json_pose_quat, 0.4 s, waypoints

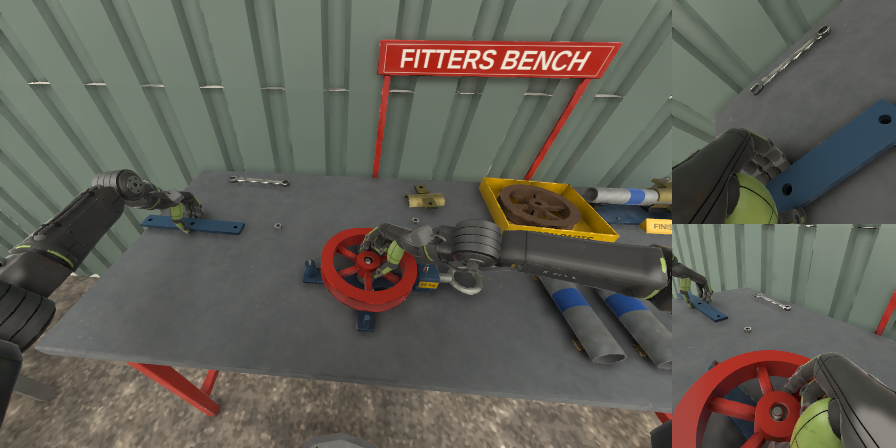R 449 -126 66, 0 55 -84, 97 19 13, 31, tips 13 13 124, 16 74 125, 6 45 62, -10 43 56, -22 42 51. L 690 341 15, 1 -1 -100, -96 26 -1, 38, tips 16 -21 124, 21 -75 126, 4 -74 126, -12 -74 122, -28 -71 109. Base. Head -7 42. Camera 107 -10 495, 74 -9 -67, -12 -99 0
{"right": {"position": [0.449, -0.126, 0.066], "rotation": [0.175, -0.595, -0.752, -0.224], "gripper": 0.031, "thumb": [0.013, 0.013, 0.124], "index": [0.016, 0.074, 0.125], "middle": [0.006, 0.045, 0.062], "ring": [-0.010, 0.043, 0.056], "little": [-0.022, 0.042, 0.051]}, "left": {"position": [0.690, 0.341, 0.015], "rotation": [0.001, -0.606, 0.795, -0.005], "gripper": 0.038, "thumb": [0.016, -0.021, 0.124], "index": [0.021, -0.075, 0.126], "middle": [0.004, -0.074, 0.126], "ring": [-0.012, -0.074, 0.122], "little": [-0.028, -0.071, 0.109]}, "base": [0.000, 0.000, 0.000], "head": [-0.123, 0.730]}

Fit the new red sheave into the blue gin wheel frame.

{"right": {"position": [0.450, -0.127, 0.051], "rotation": [0.172, -0.594, -0.752, -0.228], "gripper": 0.016, "thumb": [0.018, 0.051, 0.114], "index": [0.020, 0.041, 0.114], "little": [-0.021, 0.042, 0.051]}, "left": {"position": [0.690, 0.340, 0.015], "rotation": [0.001, -0.607, 0.795, -0.006], "gripper": 0.023, "thumb": [0.017, -0.055, 0.113], "index": [0.021, -0.058, 0.122], "middle": [0.004, -0.062, 0.123], "ring": [-0.012, -0.068, 0.120]}}
